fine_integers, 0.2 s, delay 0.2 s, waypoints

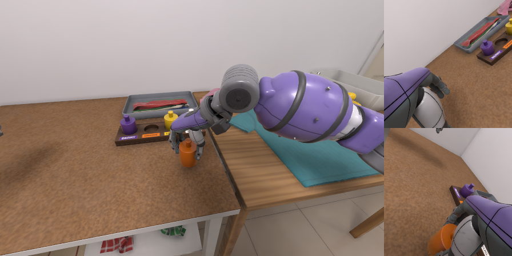R 520 -63 69, 1 1 -100, 63 77 2, 44, tips 15 12 125, 21 71 126, 4 73 125, -13 66 122. L 524 364 162, 3 -1 -100, -99 14 -3, 72, tips 15 -3 124, 21 -90 126, 4 -90 125, -13 -91 121. Base. Head -11 35. Camera 213 -17 367, 80 -16 -58, -20 -98 0
51985,-6296,6885,10540,29491,262,4449,1529,1235,12468,2123,7083,12580,392,7285,12530,-1265,6550,12186,52433,36421,16161,-20456,23620,-387,7214,1488,-306,12448,2066,-9030,12566,412,-9011,12537,-1262,-9071,12143,0,0,0,-1995,6185

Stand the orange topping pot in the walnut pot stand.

54063,-3395,8736,11327,29187,253,2950,1620,2843,12324,2103,5971,12357,418,6769,12404,-1264,6486,12179,52411,36419,16148,-20456,23622,-390,7248,1499,-279,12454,2157,-8987,12561,417,-9002,12535,-1258,-9092,12119,-26,-19,0,-1961,6186
